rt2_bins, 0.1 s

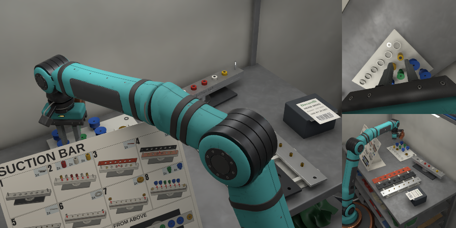R 825 154 80, -1 -1 -100, 71 70 -1, 31. Base. Camera -110 515 849, 64 -50 -59, -64 -76 -4

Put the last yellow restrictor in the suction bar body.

0 128 128 127 128 127 129 184 128 128 128
